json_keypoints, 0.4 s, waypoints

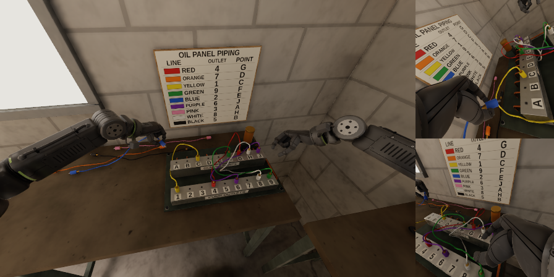R 509 -249 177, -24 61 -75, 96 24 -12, 17, tips 12 19 104, 13 60 105, 6 37 62, -8 34 55, -18 33 50. L 572 188 161, 16 -11 -98, -75 64 -20, 5, tips 14 -27 104, 13 -52 105, 6 -37 56, -8 -34 50, -18 -34 45. Base. Head 0 42. Camera 137 0 570, 74 0 -67, 0 -100 0
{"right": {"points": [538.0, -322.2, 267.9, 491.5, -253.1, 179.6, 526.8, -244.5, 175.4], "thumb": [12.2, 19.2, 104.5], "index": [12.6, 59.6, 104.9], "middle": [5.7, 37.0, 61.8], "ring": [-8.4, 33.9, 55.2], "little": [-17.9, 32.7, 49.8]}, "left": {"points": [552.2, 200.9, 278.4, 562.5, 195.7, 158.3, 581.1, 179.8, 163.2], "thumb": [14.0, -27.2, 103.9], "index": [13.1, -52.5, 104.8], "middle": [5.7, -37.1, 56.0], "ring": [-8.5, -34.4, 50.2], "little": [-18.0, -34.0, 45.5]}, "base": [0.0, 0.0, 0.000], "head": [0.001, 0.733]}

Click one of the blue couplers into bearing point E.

{"right": {"points": [538.1, -322.5, 267.8, 491.4, -253.4, 179.6, 527.0, -244.6, 175.3], "thumb": [12.2, 19.3, 104.5], "index": [12.5, 59.7, 104.9], "middle": [5.7, 37.0, 61.9], "ring": [-8.4, 34.0, 55.2], "little": [-17.4, 32.7, 49.1]}, "left": {"points": [533.2, 53.8, 303.0, 582.3, 70.3, 194.3, 592.2, 53.3, 198.1], "thumb": [14.3, -30.8, 102.9], "index": [13.5, -49.0, 103.9], "middle": [5.7, -37.1, 56.2], "ring": [-8.7, -34.6, 49.9], "little": [-17.6, -34.0, 45.0]}}
